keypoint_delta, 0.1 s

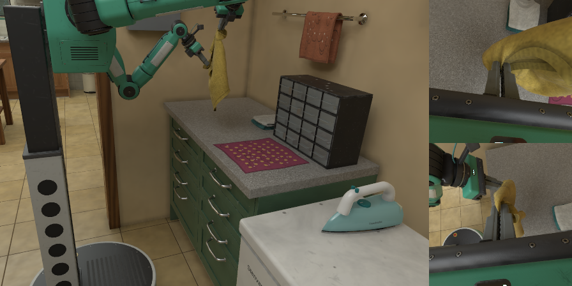R 34 70 1523, -27 71 65, 92 0 38, 2. L -29 249 1652, 62 74 27, 39 1 -92, 4. Base. Camera 1485, 2 38 93, 100 -5 0

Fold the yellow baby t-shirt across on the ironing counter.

R500500500504500502496500498 L500500500498500505501500497 B500500500
